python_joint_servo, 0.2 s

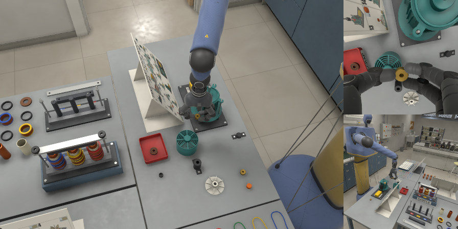R joints 101 37 -125 105 -60 2 -10, 723 -229 184, -2 1 -100, -97 25 2, 12, tips 0 -20 159, 15 15 160, -15 14 160. Torso joints 886. Base. Camera 1033 484 1357, -15 -54 -83, -96 27 0
arm.servo_j([1.756, 0.644, -2.183, 1.836, -1.053, 0.036, -0.168])
arm.gripper.move(0.012)
arm.move_thumb(0.000, -0.020, 0.159)
arm.move_index(0.015, 0.015, 0.160)
arm.move_middle(-0.015, 0.014, 0.160)
torso.move(0.886)
base.move(0.000, 0.000, 0.000)

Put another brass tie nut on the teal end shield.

arm.servo_j([1.802, 0.721, -2.206, 1.907, -1.077, 0.035, -0.403])
arm.gripper.move(0.000)
arm.move_thumb(0.000, -0.016, 0.157)
arm.move_index(0.015, 0.010, 0.157)
arm.move_middle(-0.015, 0.012, 0.158)
torso.move(0.884)
